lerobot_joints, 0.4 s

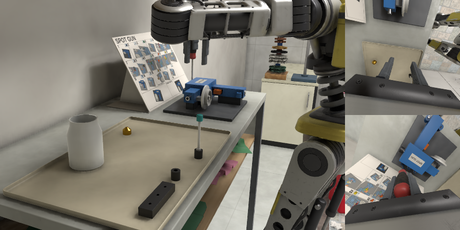R joints 102 4 -98 52 104 -93 162, 551 -29 224, -1 -1 -100, -91 42 0, 29. L joints 83 63 -66 129 99 -106 -8, 329 231 223, 0 0 -100, -97 -26 0, 46. Torso joints 467. Base. Camera -328 1050 391, 64 -70 -31, -74 -68 1
{"right_j1.pos": 101.9, "right_j2.pos": 3.9, "right_j3.pos": -98.2, "right_j4.pos": 51.5, "right_j5.pos": 103.6, "right_j6.pos": -92.5, "right_j7.pos": 162.1, "right_grip.pos": 26, "left_j1.pos": 82.9, "left_j2.pos": 62.6, "left_j3.pos": -65.8, "left_j4.pos": 129.2, "left_j5.pos": 98.7, "left_j6.pos": -105.8, "left_j7.pos": -8.0, "left_grip.pos": 42, "t1.pos": 467.0, "forward.pos": 0.0, "left.pos": 0.0, "turn_left.pos": 0.0}

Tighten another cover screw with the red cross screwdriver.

{"right_j1.pos": 102.1, "right_j2.pos": 3.7, "right_j3.pos": -98.1, "right_j4.pos": 51.3, "right_j5.pos": 103.6, "right_j6.pos": -92.8, "right_j7.pos": 163.2, "right_grip.pos": 17, "left_j1.pos": 82.9, "left_j2.pos": 62.6, "left_j3.pos": -65.8, "left_j4.pos": 129.2, "left_j5.pos": 98.8, "left_j6.pos": -105.8, "left_j7.pos": -8.0, "left_grip.pos": 42, "t1.pos": 466.9, "forward.pos": 0.0, "left.pos": -0.1, "turn_left.pos": 0.0}
